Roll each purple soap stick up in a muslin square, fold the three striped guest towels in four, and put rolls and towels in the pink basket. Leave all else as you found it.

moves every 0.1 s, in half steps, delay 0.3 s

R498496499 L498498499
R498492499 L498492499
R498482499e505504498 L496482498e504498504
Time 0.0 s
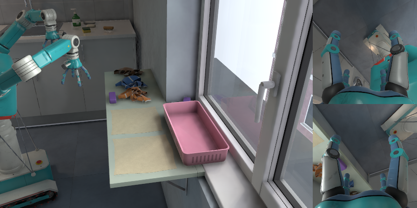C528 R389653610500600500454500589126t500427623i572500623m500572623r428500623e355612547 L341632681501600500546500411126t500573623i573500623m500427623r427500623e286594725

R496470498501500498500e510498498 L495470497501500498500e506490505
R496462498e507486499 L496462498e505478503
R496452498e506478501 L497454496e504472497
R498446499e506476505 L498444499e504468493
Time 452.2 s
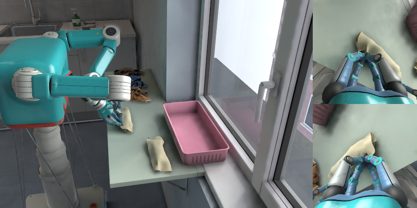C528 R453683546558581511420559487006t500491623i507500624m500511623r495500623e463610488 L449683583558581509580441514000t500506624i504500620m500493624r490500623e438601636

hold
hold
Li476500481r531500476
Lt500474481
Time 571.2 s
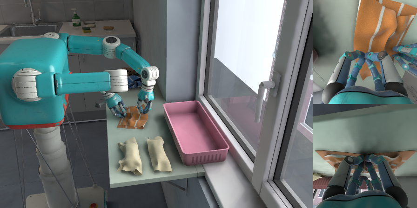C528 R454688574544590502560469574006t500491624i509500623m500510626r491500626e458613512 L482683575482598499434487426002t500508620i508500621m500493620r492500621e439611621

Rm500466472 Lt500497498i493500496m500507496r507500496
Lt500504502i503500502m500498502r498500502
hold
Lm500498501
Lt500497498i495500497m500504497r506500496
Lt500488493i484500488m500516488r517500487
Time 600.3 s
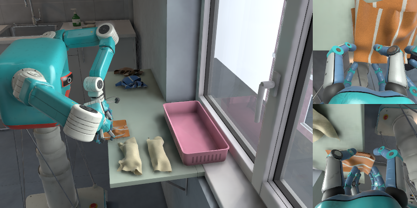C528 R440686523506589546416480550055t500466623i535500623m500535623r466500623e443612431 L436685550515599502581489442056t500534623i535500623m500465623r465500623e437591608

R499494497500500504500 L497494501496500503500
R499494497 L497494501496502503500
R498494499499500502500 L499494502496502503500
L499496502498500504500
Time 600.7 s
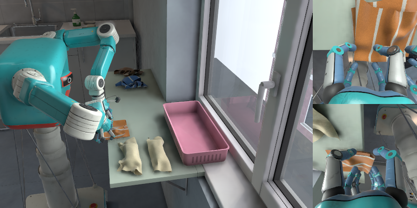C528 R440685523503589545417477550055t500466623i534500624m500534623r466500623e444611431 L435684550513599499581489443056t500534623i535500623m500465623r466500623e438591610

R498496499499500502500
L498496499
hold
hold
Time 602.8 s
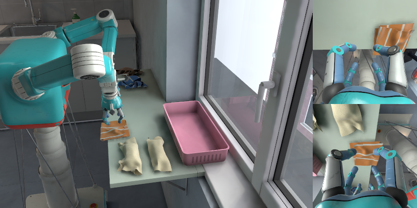C528 R453661523501599515418492556055t500466623i534500624m500534623r466500623e449569454 L445661572503600499581497442056t500534623i535500623m500465623r466500623e432578640

R511486501 L509486518
R504492500 L501494507
R501496498500500500500 L497496501
R498498499
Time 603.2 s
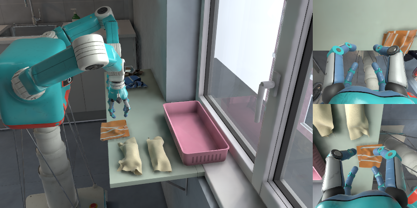C528 R459655523500600501418499558055t500466623i534500624m500534623r466500623e449566459 L449655581500600500582500442056t500534623i535500623m500465623r466500623e429577646

hold
hold
hold
hold
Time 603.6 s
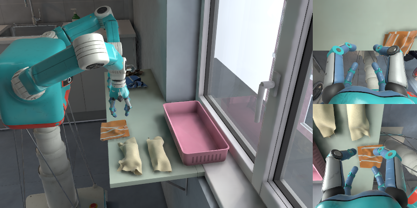C528 R459654523499600500418499558055t500466623i534500624m500534623r466500623e449566459 L449655582500600500582500442056t500534623i535500623m500465623r466500623e429577647

hold
R498498499 B500500498
B500500491
B500500477
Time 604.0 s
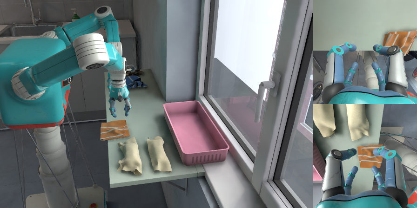C528 R459654523499600500418499558055t500466623i534500624m500534623r466500623e449566459 L449655582500600500582500442056t500534623i535500623m500465623r466500623e429576646

R496498498 B500500463
B500498452
L501498498 B500497443
R501498498 B500495435
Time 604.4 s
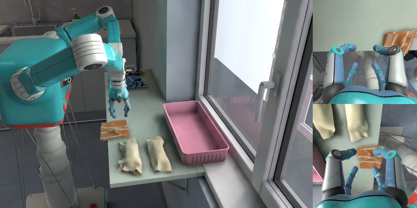C528 R458655519499600500421499561055t500466623i534500624m500534623r466500623e444566455 L451655578500600500579500439056t500534623i535500623m500465623r466500623e435576643

L499498497 B500493430
R498498499500502500500 B501490431
B501488432
B501485436
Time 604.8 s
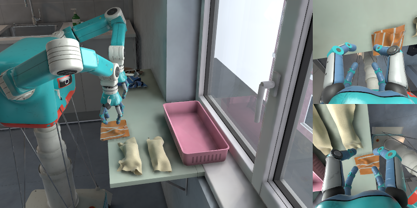C528 R450654504500600501433499575055t500466623i534500624m500534623r466500623e424566443 L454655563500600500566500425056t500534623i535500623m500465623r466500623e452577629

B501483443
B502480451
B503478460
B503477475
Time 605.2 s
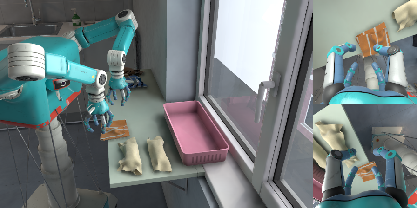C528 R439655489500600501451499587055t500466623i534500624m500534623r466500623e402566435 L455655546500600500550500413056t500534623i535500623m500465623r466500623e465577612

L501498503 B503476491
R498494504498498499500 B497475497
B486475501
B472477483
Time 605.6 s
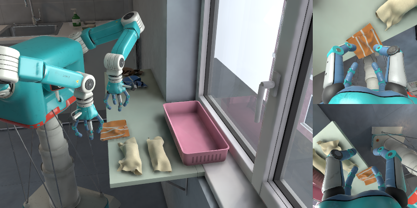C528 R433655482500600501460499592055t500466623i534500624m500534623r466500623e392566432 L455655537500600501541501409056t500534623i535500623m500465623r466500623e471577603

R493496501 B461479477
B452481476
B446482476
B443483476
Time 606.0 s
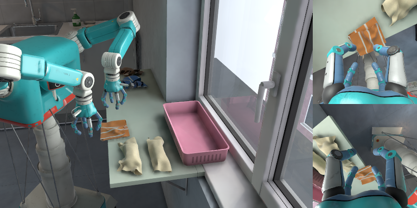C528 R429655487500600500455500589055t500466623i534500624m500534623r466500623e390566436 L449655543499600500544501410056t500534623i535500623m500465623r466500623e461577610

B444484475
B447485475
B454486475
B464486475
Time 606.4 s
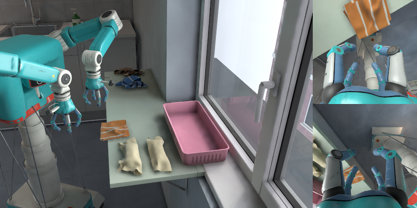C528 R403654495500600500455500590055t500466623i534500624m500534623r466500623e362566445 L422655552500600500544500410056t500534623i535500623m500465623r466500623e433577619

B476487475
B489487476
B497487479
R503500499 L500500500 B501486496
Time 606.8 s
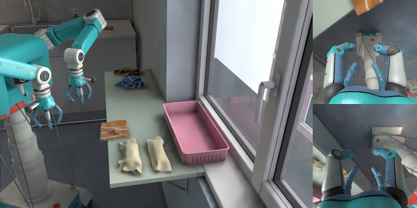C528 R385654501500600500455500590055t500466623i534500624m500534623r466500623e346566450 L404655558500600500544500410056t500534623i535500623m500465623r466500623e417577624

B502486514
L498496504 B502486530
R497496501 B502486541
B502488549
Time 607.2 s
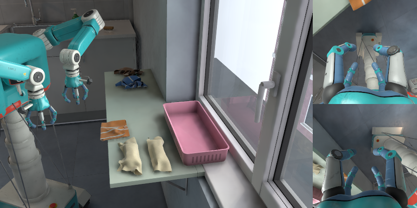C528 R383655500500600500458500591055t500466623i534500624m500534623r466500623e344566450 L403655556500600500542500409056t500534623i535500623m500465623r466500623e417577623

L499498502 B502489556
R499498502 B502491561
L497496501500498500500 B502493564
L500498500 B503495569
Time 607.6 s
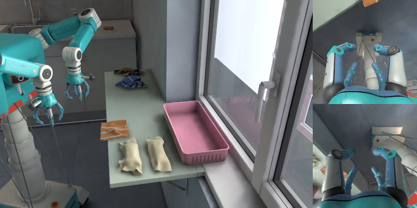C528 R390655509500600500446500584055t500466623i534500624m500534623r466500623e360566455 L403655567500600500553500415056t500534623i535500623m500465623r466500623e408577637

R502498501 B503497573
R502498501 B503499578
L499498502 B503502579
B503505579
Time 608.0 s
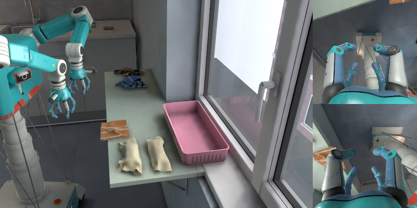C528 R400654524500600500431500572055t500466623i534500624m500534623r466500623e382566466 L401655584500600500570500428056t500534623i535500623m500465623r466500623e392577653

R499498502 B502507578
B502510576
B502512573
B501515565
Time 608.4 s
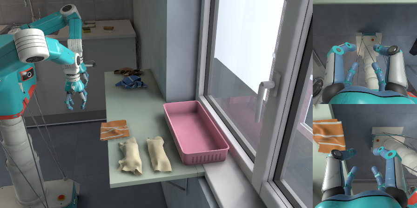C528 R409654545500600500415500553055t500466623i534500624m500534623r466500623e406566484 L396655603500600500585500447056t500534623i535500623m500465623r466500623e370577669

B500518561
L498496499 B501520558
B502522555
B502524548
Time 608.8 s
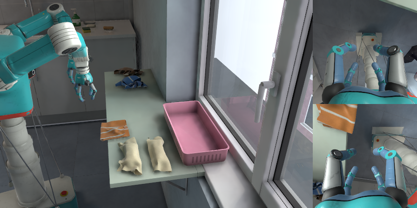C528 R413655566500600500406500533055t500466623i534500624m500534623r466500623e423566504 L388655619500600500595500468056t500534623i535500623m500465623r466500623e349577677

B503526540
B504527533
R500498500 B504529520
B503530508
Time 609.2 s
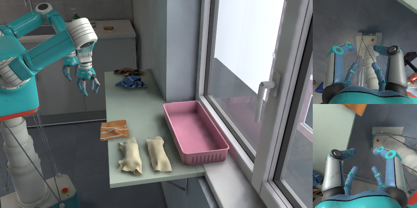C528 R413655580500600500402500518055t500466623i534500624m500534623r466500623e432566521 L379655629500600500598500482056t500534623i535500623m500465623r466500623e332577680

L498496495500502500500 B505530503
R496496496500500500500 B512531502
B525531491
B537530482
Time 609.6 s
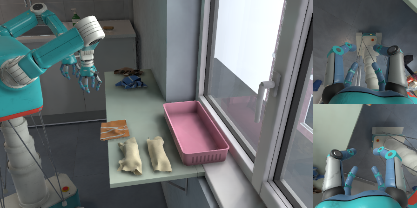C528 R413655586500600500401500512055t500466623i534500624m500534623r466500623e435566527 L376655633499600500599501488056t500534623i535500623m500465623r466500623e327577681

B547528480
B555527478
B560526478
L501498498 B562525478
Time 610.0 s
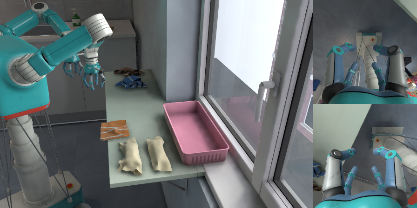C528 R422655597500600500400500508055t500466623i534500624m500534623r466500623e447566540 L383655643499600500600501491056t500534623i535500623m500465623r466500623e335577691

B561524477
B556524477
B547523477
B537522477
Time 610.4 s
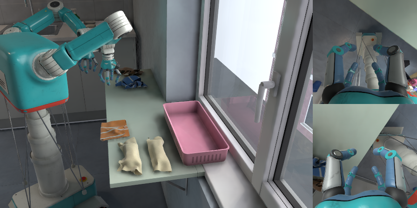C528 R441655614500600500400500508055t500466623i534500624m500534623r466500623e467566556 L402655660499600500600501491056t500534623i535500623m500465623r466500623e354577707

B525522476
R497496496 B512522475
B505522467
B503521470
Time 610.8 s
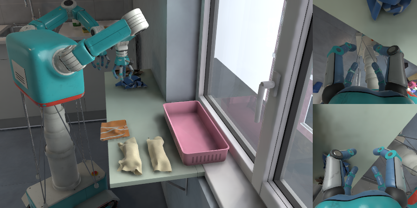C528 R454655625499600500400499508055t500466623i534500624m500534623r466500623e478566566 L415655671499600500600501492056t500534623i535500623m500465623r466500623e365577717

B503519465
B503519452
R500498496 L502498496 B502517444
B502515439
